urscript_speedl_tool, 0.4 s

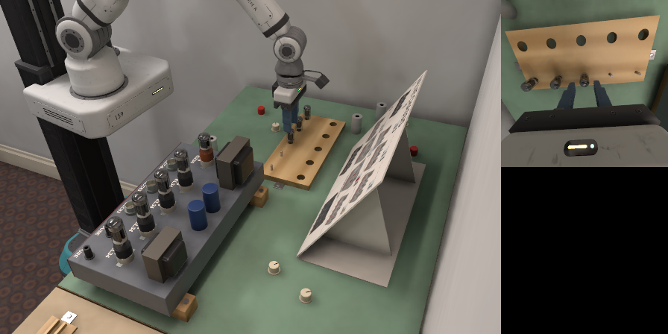R 68 714 1073, 0 100 0, -43 0 -90, 35. Base. Camera 795, -3 62 78, 100 6 0

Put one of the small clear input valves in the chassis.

speedl(in_tool([0.000, 0.000, 0.075, 0.00, 0.00, 0.00]), a=5)
rq_move(173)
set_base([0.000, 0.000, 0.000])
